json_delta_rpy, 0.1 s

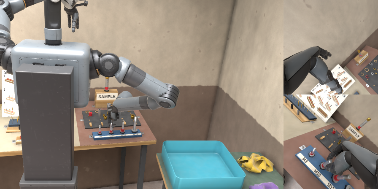R 390 -261 67, -8 2 -100, 93 36 -7, 4, tips 17 31 124, 24 58 125, 6 44 67, -13 42 60. L 609 -21 575, 0 0 -100, -100 0 0, 96, tips 17 13 122, 29 -106 123, 6 -107 125, -18 -107 121. Camera -1084 -203 875, 92 -13 -38, -11 -99 9

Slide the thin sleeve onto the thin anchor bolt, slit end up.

{"right": {"position": {"x": 0.2, "y": 0.0, "z": -0.7}, "grip": 0.05, "thumb": {"thumb_x": 0.0, "thumb_y": -2.3, "thumb_z": 0.0}, "index": {"index_x": 0.0, "index_y": 1.5, "index_z": 0.3}, "middle": {"middle_x": 0.0, "middle_y": 0.0, "middle_z": -1.3}, "ring": {"ring_x": 0.0, "ring_y": 0.0, "ring_z": -1.3}}}
